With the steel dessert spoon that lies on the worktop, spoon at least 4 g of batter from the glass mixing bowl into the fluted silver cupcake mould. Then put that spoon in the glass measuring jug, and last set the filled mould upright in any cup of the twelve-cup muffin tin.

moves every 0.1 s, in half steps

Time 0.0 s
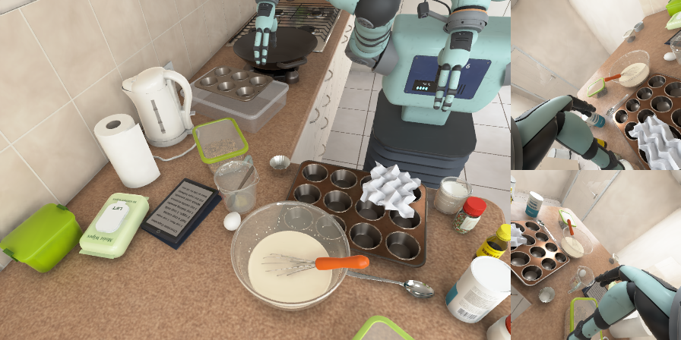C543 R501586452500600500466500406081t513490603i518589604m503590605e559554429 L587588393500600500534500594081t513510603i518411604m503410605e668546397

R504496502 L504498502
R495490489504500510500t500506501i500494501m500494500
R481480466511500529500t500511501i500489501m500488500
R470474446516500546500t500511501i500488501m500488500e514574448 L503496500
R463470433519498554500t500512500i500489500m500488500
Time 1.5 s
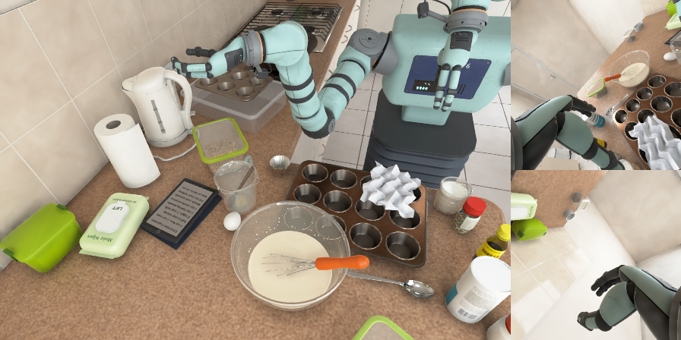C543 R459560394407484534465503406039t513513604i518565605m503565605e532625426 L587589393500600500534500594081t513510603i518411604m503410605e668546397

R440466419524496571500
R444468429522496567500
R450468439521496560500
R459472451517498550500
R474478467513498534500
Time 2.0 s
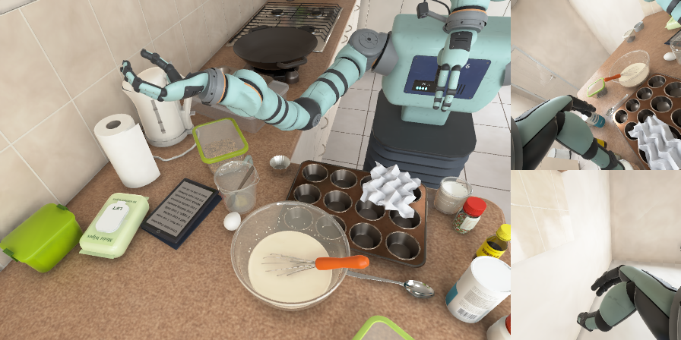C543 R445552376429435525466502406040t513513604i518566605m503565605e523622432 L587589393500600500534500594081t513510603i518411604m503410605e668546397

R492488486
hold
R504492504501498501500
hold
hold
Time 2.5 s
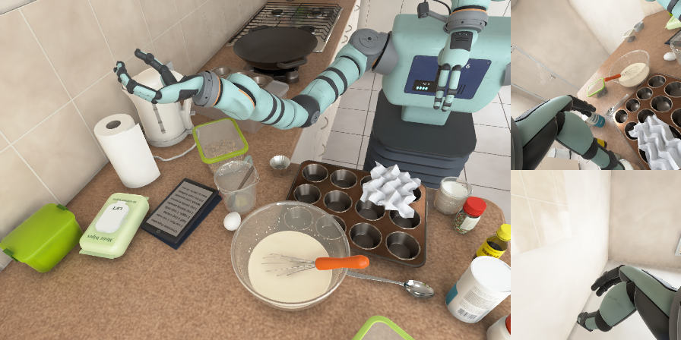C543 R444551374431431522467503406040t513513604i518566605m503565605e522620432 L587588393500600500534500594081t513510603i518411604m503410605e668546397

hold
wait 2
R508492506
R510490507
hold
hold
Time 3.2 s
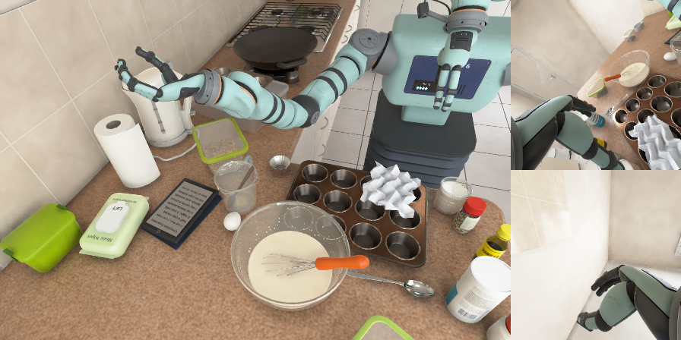C543 R445551375431431522467503406040t513513604i518566605m503565605e522620433 L587588393500600500534500594081t513510603i518411604m503410605e668546397

hold
R503502503 L503502500
R503518500e506522486 L501518499e501506507
R503536497e509546478 L501536499e501514513
R503548497e506560478 L503548497501500499500e500526508
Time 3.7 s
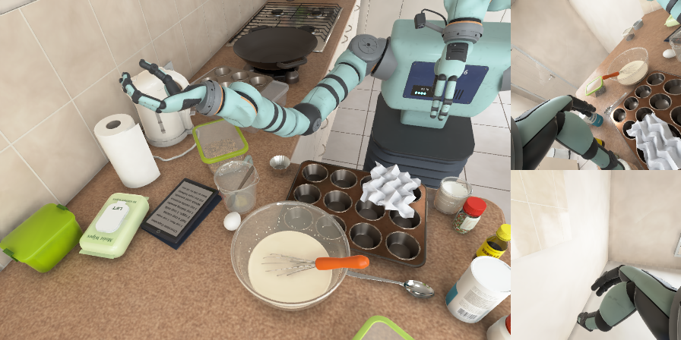C543 R445557374431431522467503406040t513513604i518566605m503565605e523625430 L587595393500600500535500594081t513510603i518411604m503410605e668547398

R501546499500502500500e502560482 L502546496e498528504
R504540502e498558486 L501540501e500530503
R507530507500500500500e495556486 L504534507e500530503
R508516512e490548487 L505522509499500501500e503528506
R508500514499500501500e490528490 L505504509e504518510
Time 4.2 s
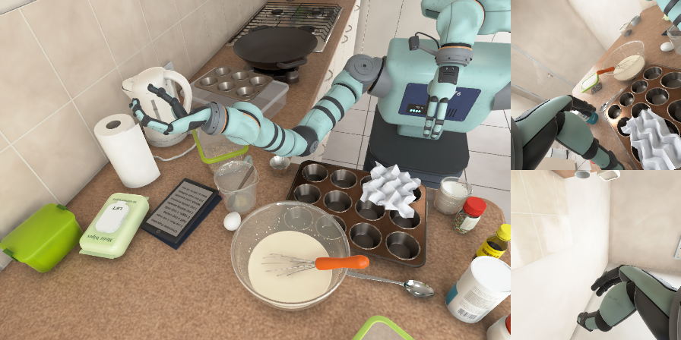C543 R445568374431431522467504406040t513513604i518566605m503565605e522641427 L586605393500600500535499594081t513510603i518411604m503410605e668555400

R507488510 L506494506499500501500e501506507
hold
hold
hold
hold
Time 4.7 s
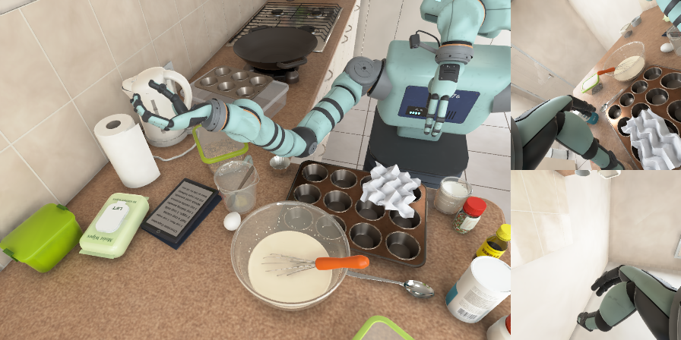C543 R445566375431431522467503406040t513513604i518566605m503565605e521642427 L587604394500600500535500594081t513510603i518411604m503410605e669555402

R510486502503502509500
R538450502513504531500
R585406499528510564500
R642386486543516600500
R702406459558518630500
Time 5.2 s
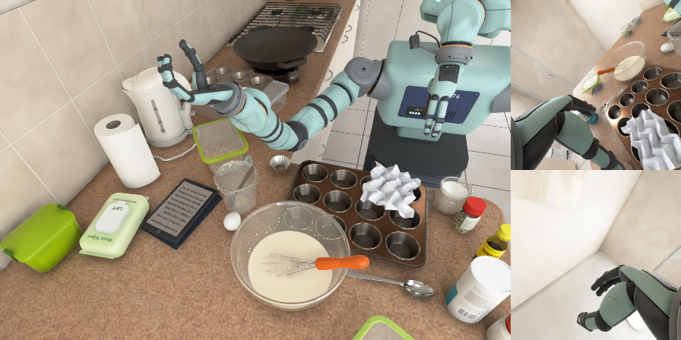C543 R470546371483402505456504410040t513513604i518566605m503565605e515640432 L587605394500600500535500594081t513510603i518411604m503410605e669555402

R745472429569518650500
R757568413573514660500e453478570
R733662416573504663500e456474575
R680728445569492650500e462472573
R616750483562484626500e470474567
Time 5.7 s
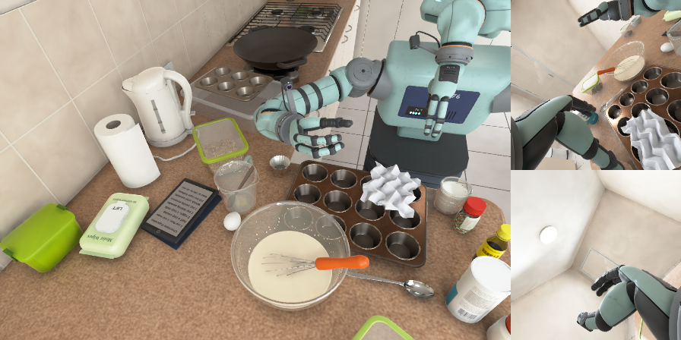C543 R530584351588477457455491411040t513513604i518566605m503565605e502634452 L587605393500600500535500594081t513510603i518411604m503410605e669555401

R563718514553482596500e480476555
R528650526537484565500e488478536
R512576519520490533500e495490513
R507522507e500498500
R504502502
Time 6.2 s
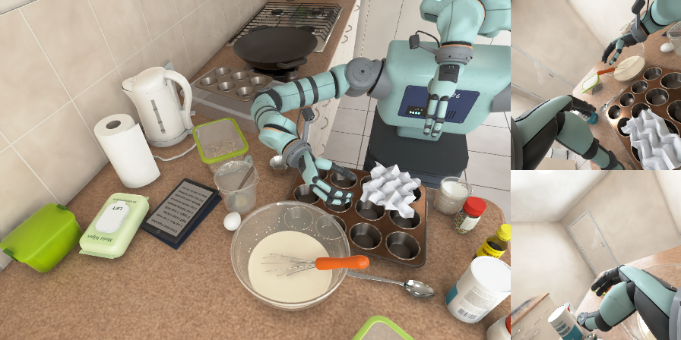C543 R536613355591522465465496406040t513513604i518566605m503565605e498630461 L587605393500600500535500594081t513510603i518411604m503410605e669555401

hold
hold
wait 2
R500496500
hold
R503498500
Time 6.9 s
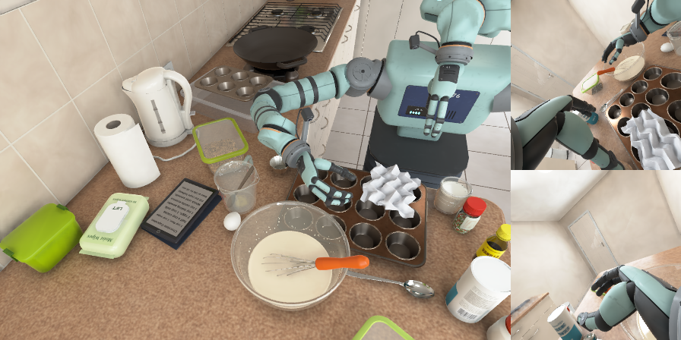C543 R536613354591522466466496406040t513513604i518566605m503565605e498630461 L587605393500600500535500594081t513510603i518411604m503410605e669555401

hold
hold
R508502500504498507500t500503500i500497500m500498500
R516508493511496517500t500505500i500495500m500496500
R526518486521496527500m500496500
R537528481529494539500t500504500i500495500m500496500
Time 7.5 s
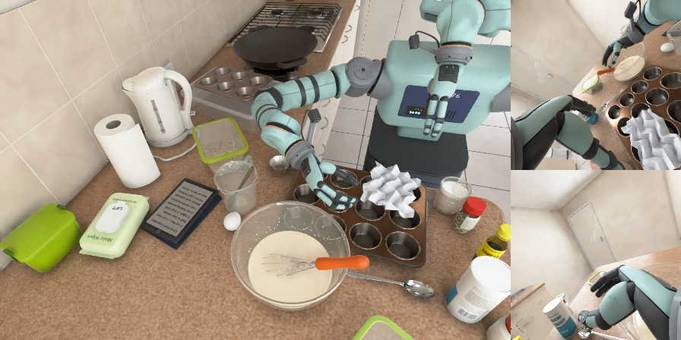C543 R538617353589535470468500405033t513516604i518562605m503562605e499625458 L587605393500600500535500594081t513510603i518411604m503410605e669555401

R543534478534492547500t500504500i500496500m500496500
R544536477536492549500i500496500m500496500
R544536477536492549500t500503500m500497500
R546538476534490550500t500503500i500498500m500499500
R544540474536490552500t500510498i500493499m500497500
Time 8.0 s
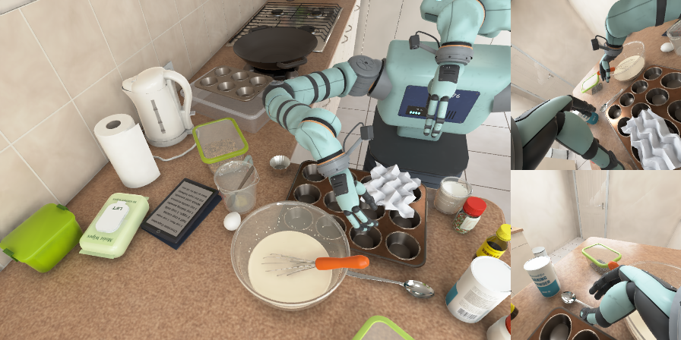C543 R549629347564576496472518406024t513521604i518557605m503557605e508613440 L587605393500600500535500594081t513510603i518411604m503410605e669555401

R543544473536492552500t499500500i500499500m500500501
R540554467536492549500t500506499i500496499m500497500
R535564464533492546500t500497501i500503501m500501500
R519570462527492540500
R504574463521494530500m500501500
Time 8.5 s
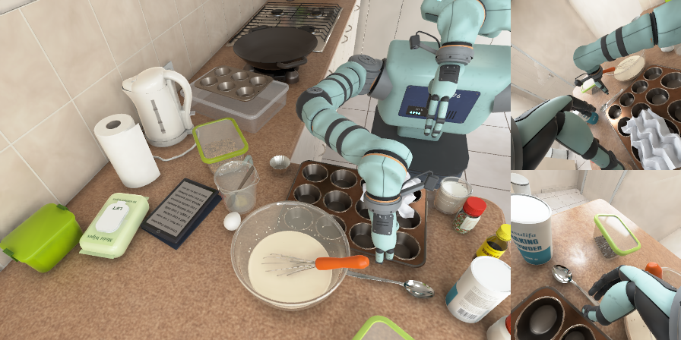C543 R556646338525593527468535412019t513524604i518555605m503557605e530608418 L587605393500600500535500594081t513510603i518411604m503410605e669555402

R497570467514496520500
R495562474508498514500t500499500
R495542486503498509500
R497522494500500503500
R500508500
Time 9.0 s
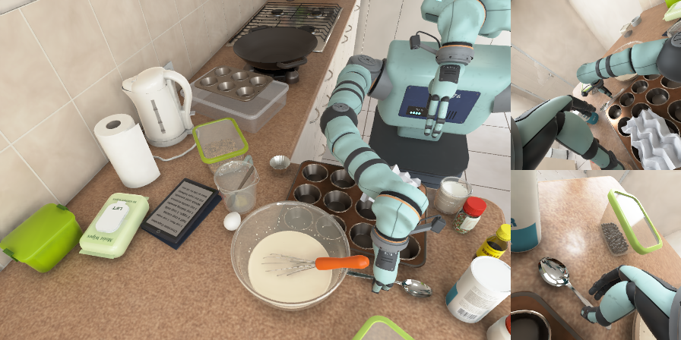C543 R554660332514593535465538414021t513523604i518556606m503557605e542615410 L587605393500600500535500594081t513510603i518411604m503410605e669555402

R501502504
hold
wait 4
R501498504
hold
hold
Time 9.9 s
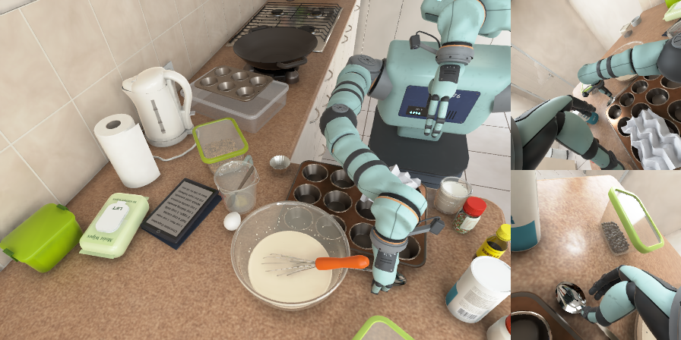C543 R554661332514593535465538414021t513522604i518556606m503557605e542615410 L587605393500600500535500594081t513510603i518411604m503410605e669555402

hold
R508496506497498494500t500505500i500494500m500495500
R515496507495498486500
R521498508491498479500i500493499m500495500
R525498509491498476500t500504500i500495499m500495500
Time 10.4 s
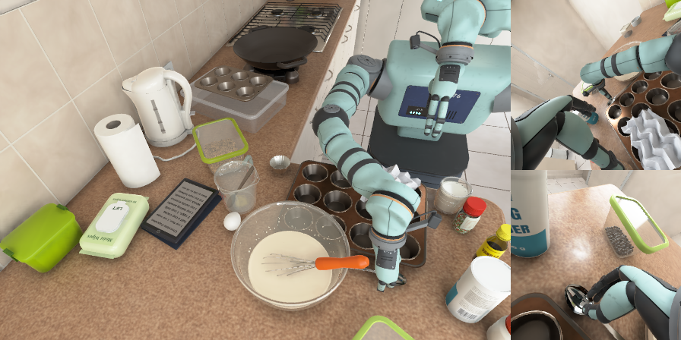C543 R558661333524592531471537412011t513527604i518550605m504552605e537616412 L587605393500600500535500594081t513510603i518411604m503410605e669555402

R520500509492498480500t500504500m500495500
R515504507493498484500i500498500
R511512506t500502499m500499499
R506516503t501509497i500494498m500497499
R501516501t500501500i500499500m500499500
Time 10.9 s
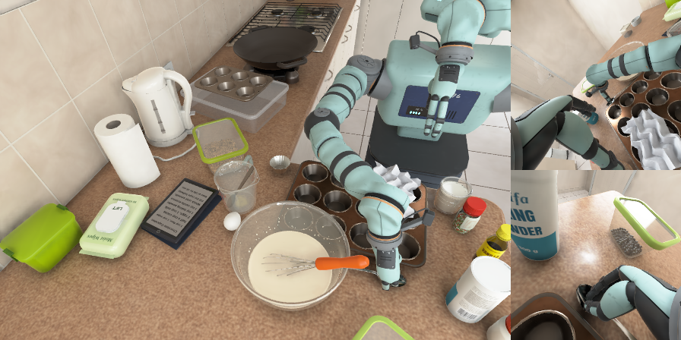C543 R561664333532590528475536410000t513534603i518545604m504547604e533620415 L587605393500600500535500594081t513510603i518411604m503410605e669555402

R503512500t500505499i500497499m500498500
R511504495t501509497i499495498m500497499
R523502489t500507498i499495498m500499500
R537500481t499496502i500503501m500504502
R544498474m500506503
